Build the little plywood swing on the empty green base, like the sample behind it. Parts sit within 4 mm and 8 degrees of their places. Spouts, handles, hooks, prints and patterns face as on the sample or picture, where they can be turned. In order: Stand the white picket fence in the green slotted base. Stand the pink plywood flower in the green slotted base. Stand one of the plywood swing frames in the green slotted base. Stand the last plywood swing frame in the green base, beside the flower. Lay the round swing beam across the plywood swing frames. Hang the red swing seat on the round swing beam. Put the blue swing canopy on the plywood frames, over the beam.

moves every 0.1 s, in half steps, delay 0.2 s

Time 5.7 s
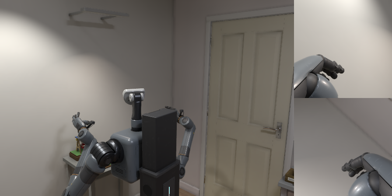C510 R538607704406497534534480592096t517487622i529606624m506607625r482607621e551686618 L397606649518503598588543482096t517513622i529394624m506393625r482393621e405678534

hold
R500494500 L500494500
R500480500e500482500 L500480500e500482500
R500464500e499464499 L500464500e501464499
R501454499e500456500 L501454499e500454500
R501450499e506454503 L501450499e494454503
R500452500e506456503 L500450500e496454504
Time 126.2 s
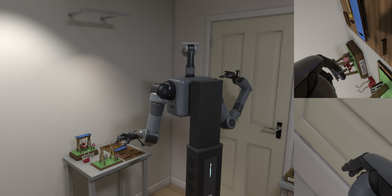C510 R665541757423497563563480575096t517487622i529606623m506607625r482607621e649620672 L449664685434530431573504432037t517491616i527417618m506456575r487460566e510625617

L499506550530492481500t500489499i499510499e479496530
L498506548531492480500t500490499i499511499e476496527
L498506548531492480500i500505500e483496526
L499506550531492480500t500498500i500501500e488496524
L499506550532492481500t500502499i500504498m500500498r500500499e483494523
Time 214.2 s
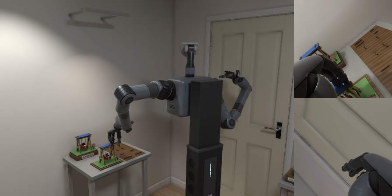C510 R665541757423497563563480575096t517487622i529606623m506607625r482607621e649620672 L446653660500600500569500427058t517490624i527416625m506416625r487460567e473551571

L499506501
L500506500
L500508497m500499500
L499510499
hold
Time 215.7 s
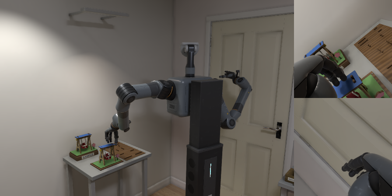C510 R665541757423497563563480575096t517487622i529606623m506607625r482607621e649620672 L440650655500600500569500427058t517491624i527416625m506415624r487460567e476549567

L467500468e518508484
L481500482e513510490
hold
hold
hold
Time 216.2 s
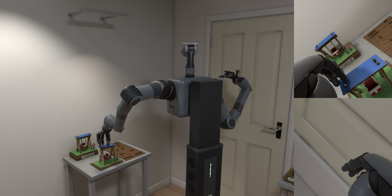C510 R665541757423497563563480575096t517487622i529606623m506607625r482607621e649620672 L429651644500600500569500428058t517491624i527416625m506416625r487460567e482551563

L501508501
L503514503
L501514501
L500510500
L497510497
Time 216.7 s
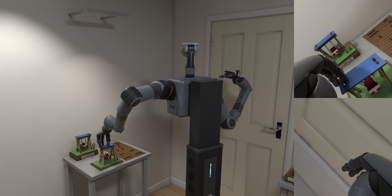C510 R665541757423497563563480575096t517487622i529606623m506607625r482607621e649620672 L430652644500600500569500428058t517491624i527416625m506416625r487460567e482553563

L496512496
L499514496
L499516496
L499516496
L499520493
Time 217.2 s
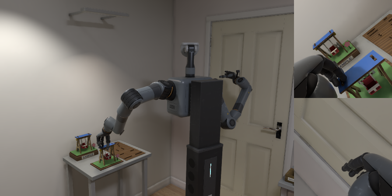C510 R665541757423497563563480575096t517487622i529606623m506607625r482607621e649620672 L429655644500600500569500428058t517491624i527416625m506416625r487460567e482555563

L499520493
hold
hold
L500518494
L499512496i500499500m500499501
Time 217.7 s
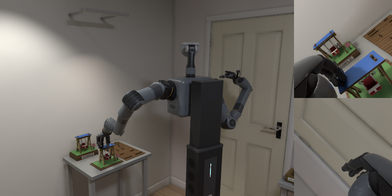C510 R665541757423497563563480575096t517487622i529606623m506607625r482607621e649620672 L429655644498600502569502428057t517491624i527416625m506416624r487460567e483558562

L500506497
L500500500
L500492500
L500482500
L501474501
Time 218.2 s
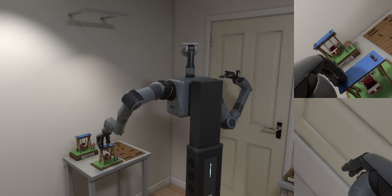C510 R665541757423497563563480575096t517487622i529606623m506607625r482607621e649620672 L429655644499600500569501428058t517491624i527416625m506416625r487460567e482555562

L503482500
hold
hold
hold
hold
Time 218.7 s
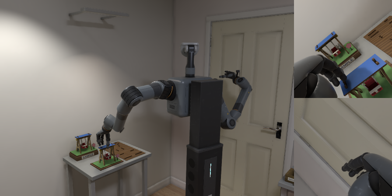C510 R665541757423497563563480575096t517487622i529606623m506607625r482607621e649620672 L429651644500600500569500428058t517491624i527416625m506415625r487460567e482552562

L507492496506500506500t500503500i500497500m500498500
L514486491511500511500t500509500i501492500m500492500
L521492484520500517500t500514500i501487500m500487499
L527502481524500521500t500517499i501487500m500483499
L530508481524500524500t500515498i501489500m500485500
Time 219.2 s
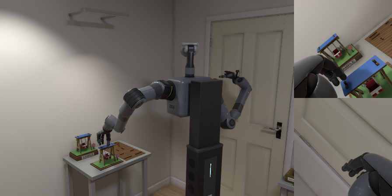C510 R664541757423497563563480575096t517487622i529606623m506607625r482607621e649620672 L431649643494600505569508428068t517496624i527411625m506411625r487460567e493559556

L530510484526500525500m500490500
L530512484527500524500i501494499
L528512483526500522500
L528512483524500524500
L528512483524500524500
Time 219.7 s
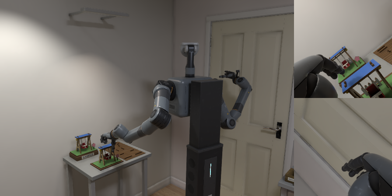C510 R665541757423497563563480575096t517487622i529606623m506607625r482607621e649620672 L437651639475593527564537433096t517513622i529396624m506393625r487460567e523581554

L524510484523500520500
L520510488519498515500
L513506493511498508500
hold
L499500499
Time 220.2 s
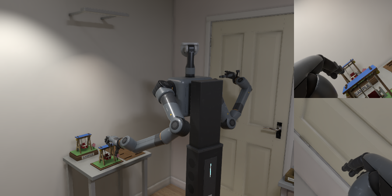C510 R665541757423497563563480575096t517487622i529606623m506607625r482607621e649620672 L444653636456578545554563444096t517513622i529395624m506393625r487460567e550596568

L499502499500500500500
hold
hold
hold
hold
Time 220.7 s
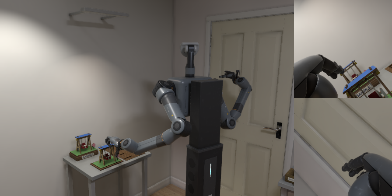C510 R665541757423497563563480575096t517487622i529606623m506607625r482607621e649620672 L444653636456577546554564445096t517513622i529395624m506393625r487460567e550596568

hold
hold
hold
hold
hold
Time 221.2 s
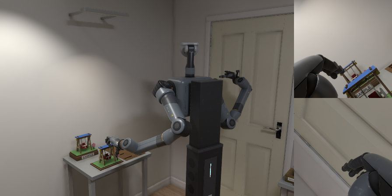C510 R665541757423497563563480575096t517487622i529606623m506607625r482607621e649620672 L444653636456577546554564445096t517513622i529395624m506393625r487460567e550596568

hold
hold
hold
hold
hold
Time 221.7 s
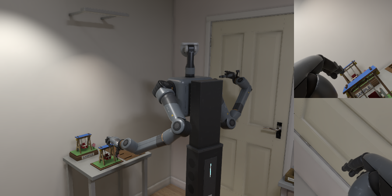C510 R665541757423497563563480575096t517487622i529606623m506607625r482607621e649620672 L444653636456577546554564445096t517513622i529395624m506393625r487460567e550596568

done
